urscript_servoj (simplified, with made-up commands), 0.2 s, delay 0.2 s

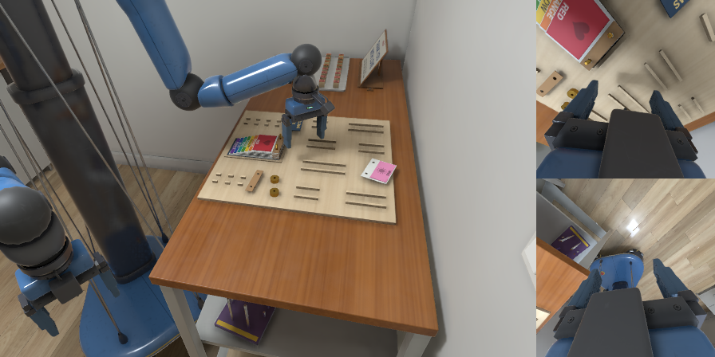R joints -7 9 105 0 -113 7, 474 -166 90, 0 0 -100, 0 -100 0, 94. L joints 44 7 104 0 -112 118, 363 486 78, 0 0 -100, 31 95 0, 94. Torso joints 730. Base. Camera 940 -117 626, -60 48 -64, 66 75 -5
right: servoj([-0.1258, 0.1514, 1.8295, -0.0001, -1.9809, 0.1258])
right: rq_move(0)
left: servoj([0.7619, 0.1262, 1.8226, -0.0037, -1.9501, 2.0658])
left: rq_move(0)
set_torso([0.730])
set_base([0.000, 0.000, 0.0000])

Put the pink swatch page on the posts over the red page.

left: servoj([0.7158, 0.2950, 1.5930, -0.0017, -1.8923, 1.3247])
set_base([0.000, 0.000, -0.0002])
